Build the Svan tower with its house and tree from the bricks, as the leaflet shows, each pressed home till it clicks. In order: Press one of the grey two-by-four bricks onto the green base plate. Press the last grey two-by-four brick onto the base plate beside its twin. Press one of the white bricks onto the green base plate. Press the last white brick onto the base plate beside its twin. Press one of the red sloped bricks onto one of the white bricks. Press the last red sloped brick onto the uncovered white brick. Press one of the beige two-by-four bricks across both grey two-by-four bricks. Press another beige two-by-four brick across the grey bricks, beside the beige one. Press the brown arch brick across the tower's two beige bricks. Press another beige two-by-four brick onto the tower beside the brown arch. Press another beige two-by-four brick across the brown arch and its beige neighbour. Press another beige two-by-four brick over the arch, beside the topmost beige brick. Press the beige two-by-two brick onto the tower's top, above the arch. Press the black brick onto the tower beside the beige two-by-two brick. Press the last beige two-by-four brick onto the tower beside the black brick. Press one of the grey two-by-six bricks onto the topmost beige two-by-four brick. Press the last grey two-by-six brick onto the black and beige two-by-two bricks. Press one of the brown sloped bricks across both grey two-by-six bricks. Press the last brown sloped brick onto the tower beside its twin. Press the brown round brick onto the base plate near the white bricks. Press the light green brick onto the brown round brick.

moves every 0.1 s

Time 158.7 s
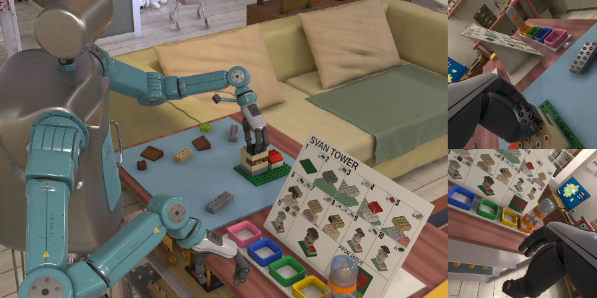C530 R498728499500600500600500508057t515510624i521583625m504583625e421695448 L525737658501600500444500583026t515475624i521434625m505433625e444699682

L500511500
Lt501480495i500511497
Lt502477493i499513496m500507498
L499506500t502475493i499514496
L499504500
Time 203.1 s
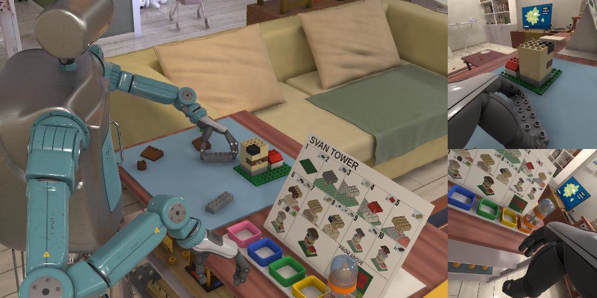C530 R498728499500600500600500508057t515510624i521583625m504583625e421695448 L497758680504581441400500494090t515505624i521400625m504399625e405694698

Lt500501500i500499500m500499500
Lt500501500i500499500m500498500
Lt500502500i500499501m500498500
Lm500497500
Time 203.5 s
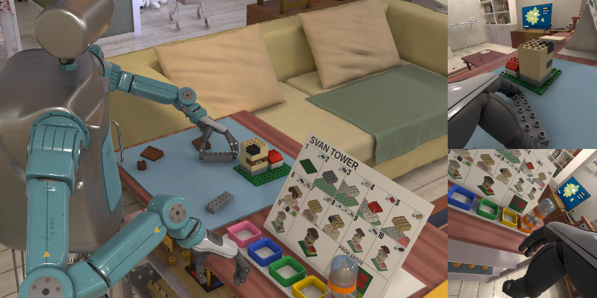C530 R498728499500600500600500508057t515510624i521583625m504583625e421695448 L497758680504581441400500494096t515508624i521397625m504397625e405694698

Lt500506499i500496499m500496500
Lt500505499i500497499
hold
hold
Lt500499500
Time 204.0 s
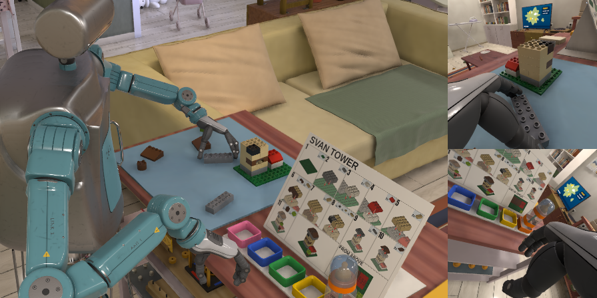C530 R498728499500600500600500508057t515510624i521583625m504583625e421695448 L497758680504581441400500494096t515512623i521394624m504393625e405694698

hold
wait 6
L500497500
L500489501
L500484502502500500500
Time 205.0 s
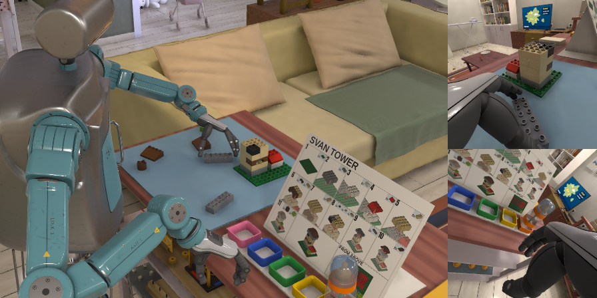C530 R498728499500600500600500508057t515510624i521583625m504583625e421695448 L497755680504581441400500494096t515512623i521394624m504393625e405693699

L500486501507500501500
L500492499512500501500
L500495497515500501500
L500497497517500501500
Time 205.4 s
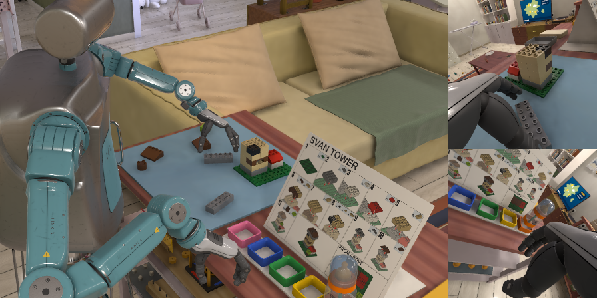C530 R498728499500600500600500508057t515510624i521583625m504583625e421695448 L497752681503590457400500494096t515512623i521394624m504393625e405683704

L501497496518500501500
L501497496517500502500
L501497496517500502500
L501498497517500501500
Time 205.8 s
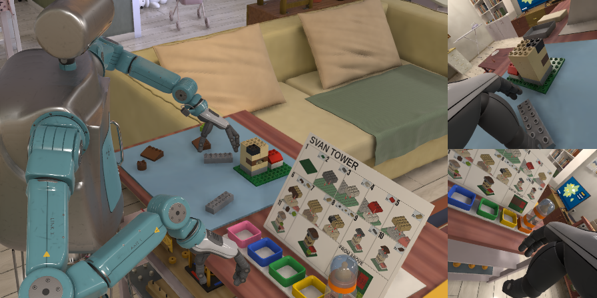C530 R498728499500600500600500508057t515510624i521583625m504583625e421695448 L497751680501598481400500494096t515512623i521394624m504393625e407678705

L501498498516500500500
L501498499514500501500
L500499499510500501500
L500500499506500500500
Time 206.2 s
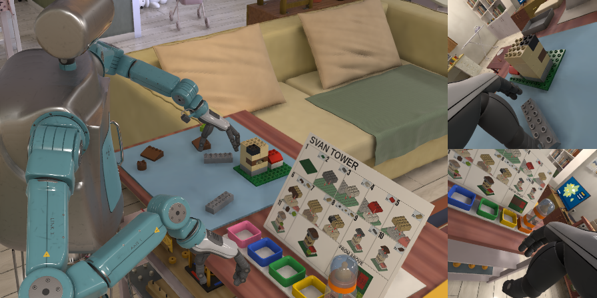C530 R498728499500600500600500508057t515510624i521583625m504583625e421695448 L497751680500600498400500494096t515512623i521394624m504393625e407682704

L500500500503500500500
hold
hold
hold
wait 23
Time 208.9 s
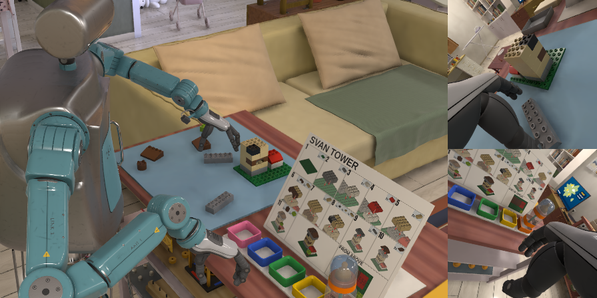C530 R498728499500600500600500508057t515510624i521583625m504583625e421695448 L497751680500600500400500494096t515512623i521394624m504393625e407682704

L500509499
L499518499501499500500
L499520500
L500515500
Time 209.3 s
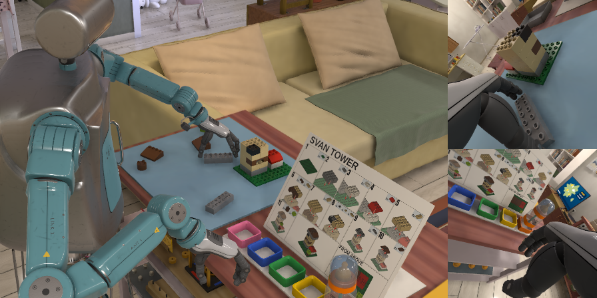C530 R498728499500600500600500508057t515510624i521583625m504583625e421695448 L497757680500600501400500493096t515512623i521394624m504393625e407687702

L500509500
hold
L500501500
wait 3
Lt500496501i500504501m500501500
Lt500489501i500508501m500507500
